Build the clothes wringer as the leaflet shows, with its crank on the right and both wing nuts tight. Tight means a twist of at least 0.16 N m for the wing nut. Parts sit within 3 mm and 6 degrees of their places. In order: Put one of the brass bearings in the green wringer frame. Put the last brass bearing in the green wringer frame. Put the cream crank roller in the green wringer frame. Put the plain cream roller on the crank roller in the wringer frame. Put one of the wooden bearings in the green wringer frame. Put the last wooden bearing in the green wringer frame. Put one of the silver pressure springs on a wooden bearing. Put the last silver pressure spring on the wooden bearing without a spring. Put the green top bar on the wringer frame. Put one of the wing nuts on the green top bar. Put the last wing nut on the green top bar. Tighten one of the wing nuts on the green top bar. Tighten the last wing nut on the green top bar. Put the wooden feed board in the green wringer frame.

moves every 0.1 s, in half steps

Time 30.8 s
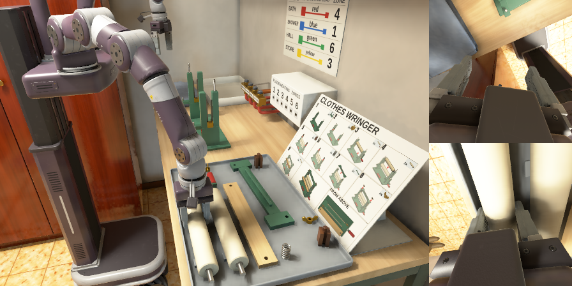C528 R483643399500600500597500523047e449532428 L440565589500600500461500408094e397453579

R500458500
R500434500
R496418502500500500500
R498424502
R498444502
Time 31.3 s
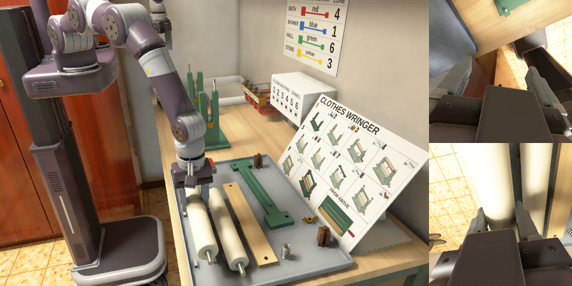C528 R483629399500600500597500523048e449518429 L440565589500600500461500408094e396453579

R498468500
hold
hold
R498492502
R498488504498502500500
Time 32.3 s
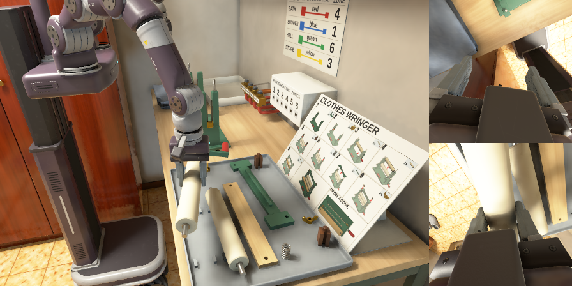C528 R482614408500600499600499492048e448503434 L440565589500600500461500408094e396453579

R494420554500546500500
R492420554502546500500
R492422554502548500500
R492422554500546500500
R494420554500546502500
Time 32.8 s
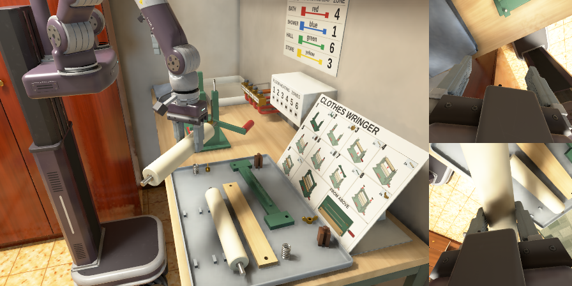C528 R480594422501600499586499449048e443484445 L440565589500600500461500408094e396453579

R494420554500546502500
R492422554500546500500
R492422554500546500500
R492424554500546500500
R492434558500546500500
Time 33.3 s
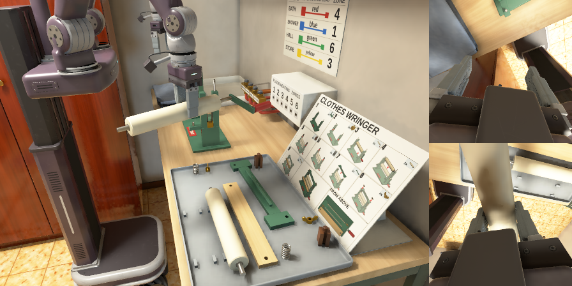C528 R479577435500600499558499418048e436469457 L440565589500600500461500408094e396453579

R490446566500546500500
R490464576500546500500
R488482584500546500500
R487490590500546502500
R487492590500546502500
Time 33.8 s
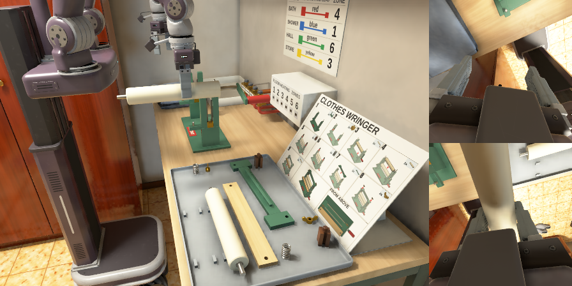C528 R477570457500600499511499401048e430462469 L440565589500600500461500408094e396453579

R489494590502546500500
R487494590502546500500
R487494590500546500500
R487494590500546500500
R489494590502546502500
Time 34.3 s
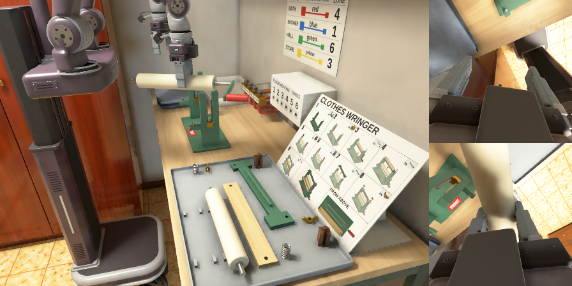C528 R474570482501600499465499406048e427460480 L440565590500600500461500408094e396453579

R486494588502546502500
R486494588502546500500
R487494590502546500500
R487494590502546502500
R488494588502546502500
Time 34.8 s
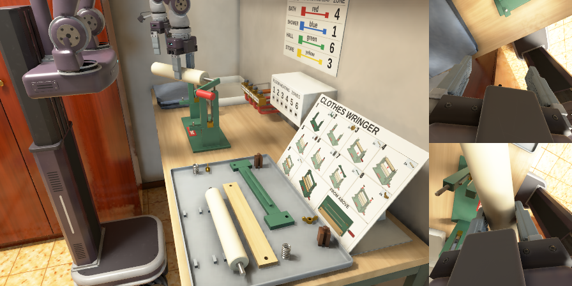C528 R471570505500600499427500432048e427461490 L440565590500600500461500408094e396453579

R489494590500546500500
R488494588500546500500 L498498500
R488494588502546500500
R488494586504544500500
R488494572504536500500
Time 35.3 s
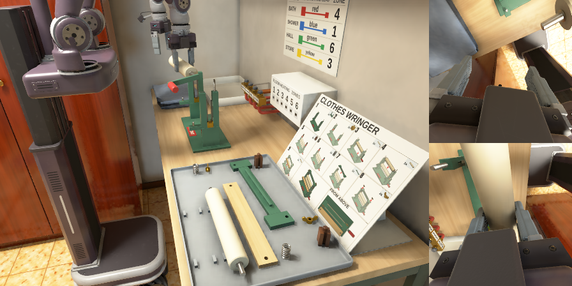C528 R469570529500600499405500470048e427463502 L440565590500600500461500408094e396453579

R491494552502526500500
R495494528502514500500
hold
hold
hold
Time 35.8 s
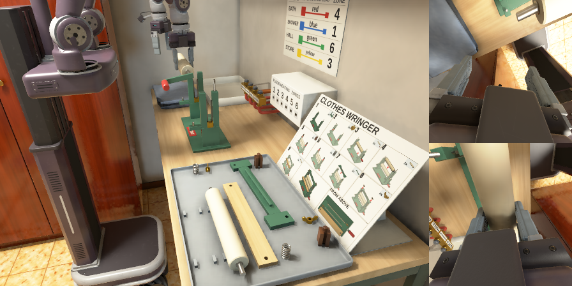C528 R468570534500600500402500478047e427464505 L440565590500600500461500408094e396453579

hold
R496494500502500502500
B504500500
B515498502
R502494500 B526496503
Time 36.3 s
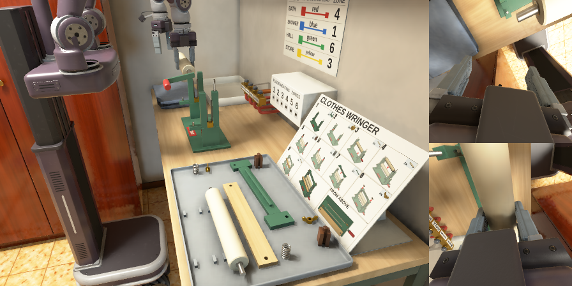C528 R470569535500600500402500478047e430464506 L442564590501600500462501408094e399453579

B529496503
B521498502
hold
hold
hold
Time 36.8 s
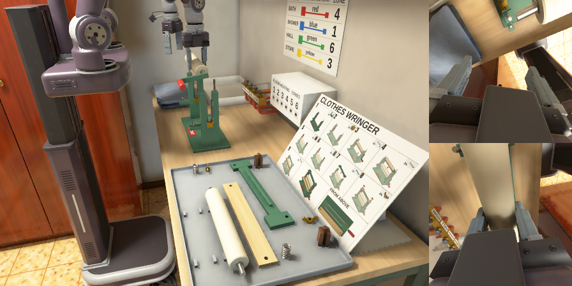C528 R479570536500600500403500478047e438464507 L451565592500600500462500407094e406453580

hold
hold
hold
hold
hold
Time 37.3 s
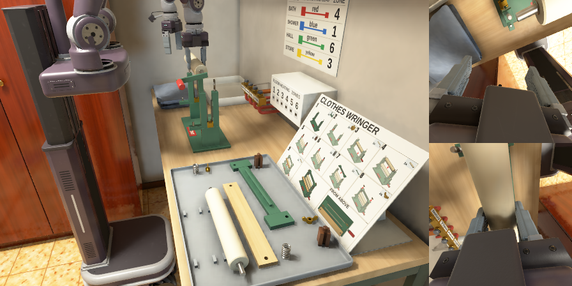C528 R480570536499600500403499478047e438464507 L451565592500600500462500407094e407453580

hold
hold
R510512510
R529532521
R533540527
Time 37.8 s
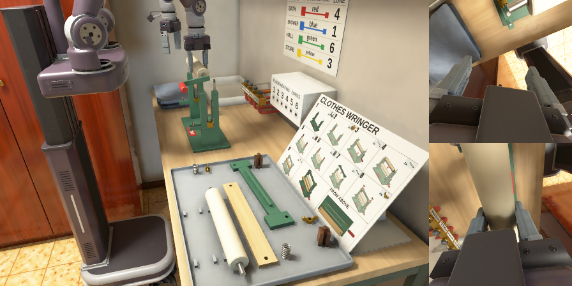C528 R483575539499600500403499478047e442468510 L450565591500600500462500407094e407453580

R529536525
R514518514502500498500 L496498498
R500500502
R494492498
hold
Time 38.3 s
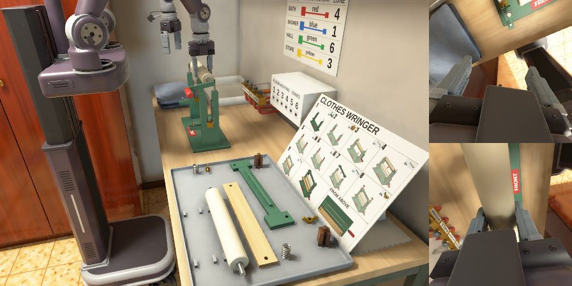C528 R486579541500600500402500478047e446472513 L450565591500600500462500407094e407453580

hold
R498496500
R496498500502500500500
R494498498
R492498498504500498500
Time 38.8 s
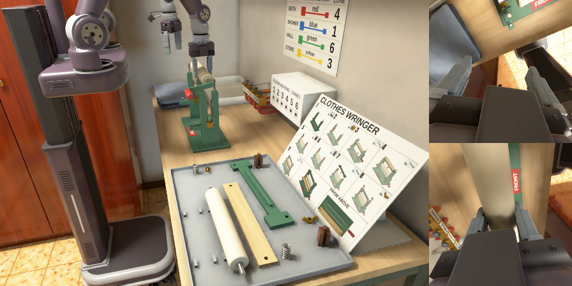C528 R485580542501600501403501478047e446473513 L451565592500600500462500407094e407453580

R492500500
R492504500
R496510500502500500500
R496518498
R496530498502500500500
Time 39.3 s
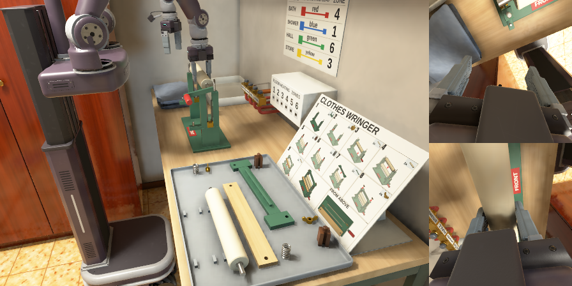C528 R485585542502600503402502478047e447474514 L451565592500600500462500407094e407453580

R496538498
R498544498
R498550498
R496554498
R496556498
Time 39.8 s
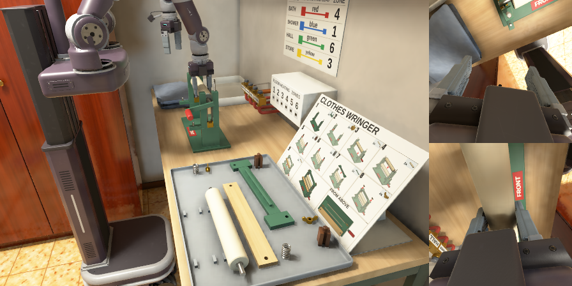C528 R485600542502600503402503478048e452483517 L451565592500600500462500407094e407453580

R496556498
R496556498502500500500
R496550498
R496544498
R496534498
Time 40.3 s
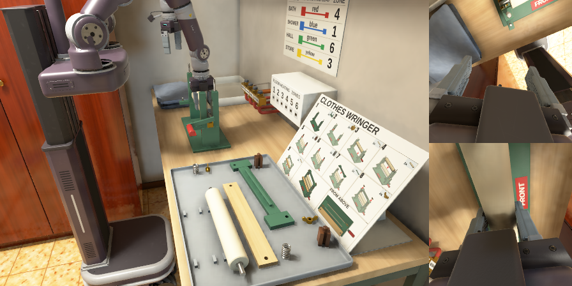C528 R485616542502600503403503478048e457495521 L450565592500600500462500407094e407453580

R496524498
R496516498
R496510498
hold
R496498496
